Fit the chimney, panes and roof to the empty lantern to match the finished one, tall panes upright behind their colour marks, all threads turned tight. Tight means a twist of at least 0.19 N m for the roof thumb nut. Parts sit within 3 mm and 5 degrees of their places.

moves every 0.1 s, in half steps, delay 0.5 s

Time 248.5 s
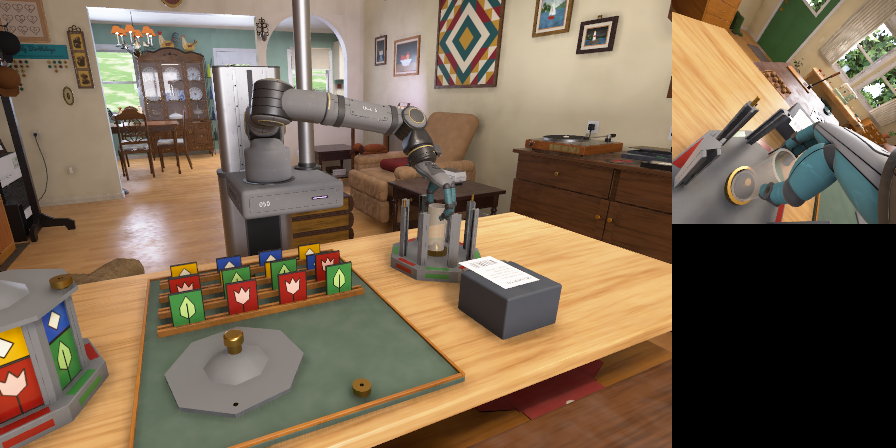C518 R561566461500600498544498410035t513512604i518559605m503559605e470506471

hold
hold
R497512499
R497506499e502490504
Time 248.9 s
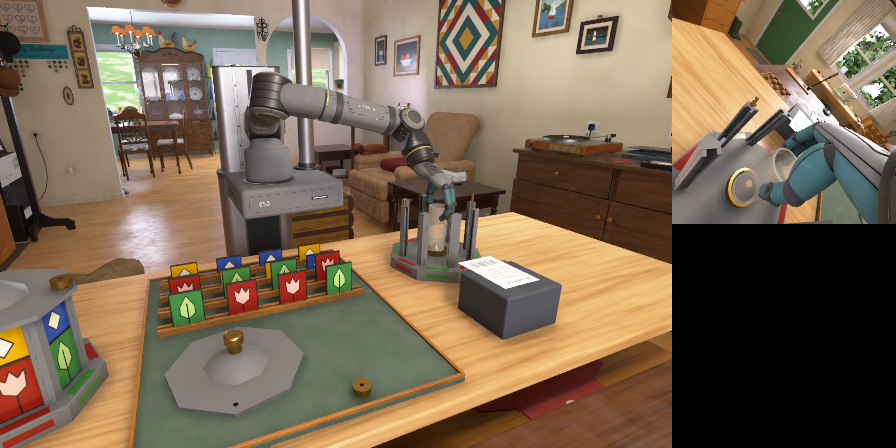C518 R561566461503600498544497410035t513512604i518559605m503559605e470503472

R497504499e503484505
R497502499e501480506
R497504499501500497500e497486504
R496508500500500496500
R496512500
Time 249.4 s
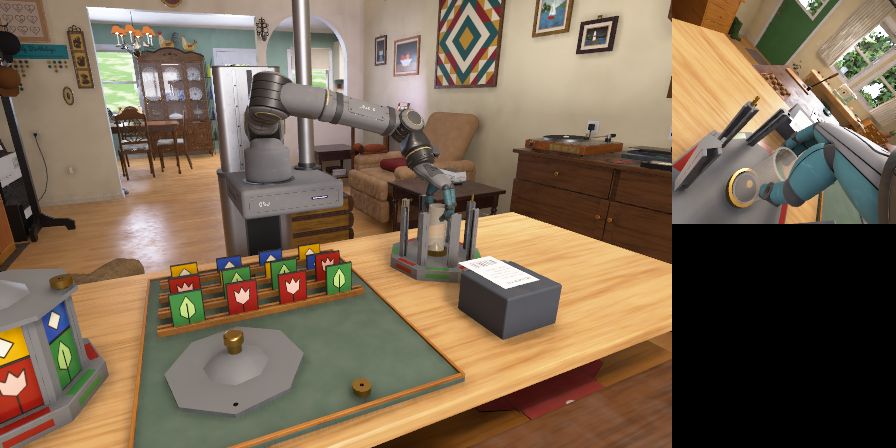C518 R561566461503600498544496410035t513512604i518559605m503559605e470503472

R497516499500500496500
R497520499
R497522499
R497522499
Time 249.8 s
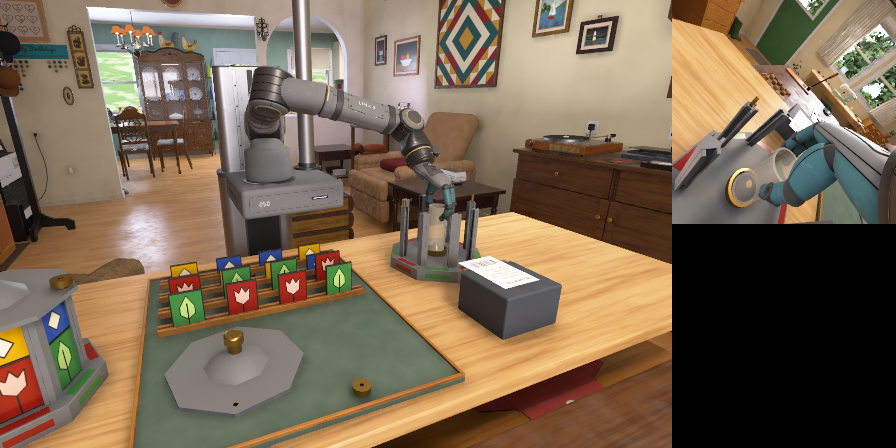C518 R561566461504600498544496410035t513512604i518559605m503559605e470500473

Ri499487496m500493498
hold
hold
hold
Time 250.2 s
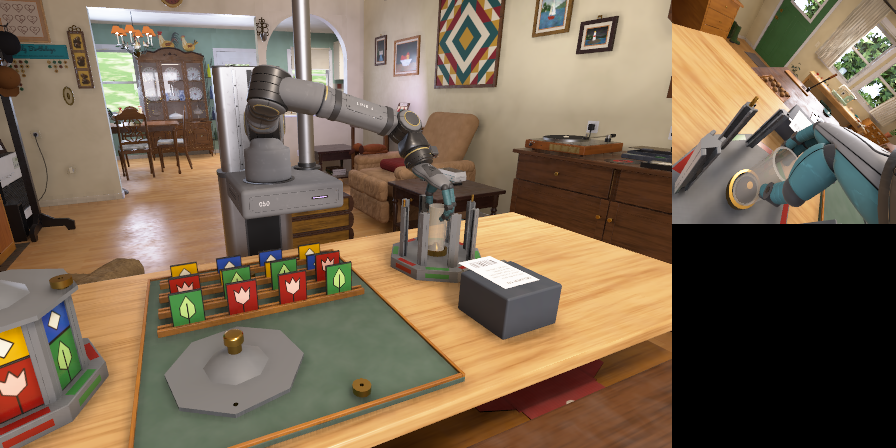C518 R561567461506600497544495410035t513512604i518559605m503559605e469500472

R496520500
R496526500t501516497i499490498m500495499
R496528500t500505500i500497500m500498500
R497530499t500499500i500501500m500501500
R497522499t500498500i500501500
